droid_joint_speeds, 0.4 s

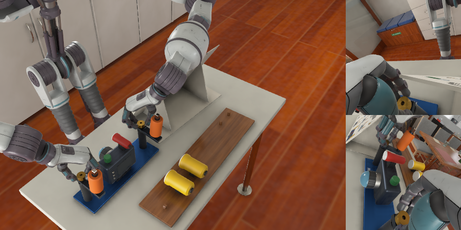R joints 94 83 -115 116 98 -30 -36, 478 -370 155, 0 0 -100, 55 83 0, 25, tips 20 35 153, 34 80 154, 8 80 154. L joints 78 27 -91 99 105 -69 -74, 479 -68 155, 0 1 -100, 75 66 1, 24, tips 21 -34 152, 34 -78 153, 8 -80 153. Torso joints 558. Base. Camera 1124 -718 1080, -43 57 -70, 80 60 0

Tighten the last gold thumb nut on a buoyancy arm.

[-0.09, -0.22, 0.18, -0.31, 0.74, -0.70, -1.51, 0.75, 0.003, 0.000, 0.000, 0.000, 0.000, 0.000, 0.000, 0.000, 0.000, -0.04, 0.26, -0.04, 0.35, -0.54, 0.67, 1.27, 0.78, 0.000, 0.000, 0.000, 0.000, 0.003, 0.000, 0.000, 0.000, 0.000, 0.000, 0.000, 0.000, 0.000]
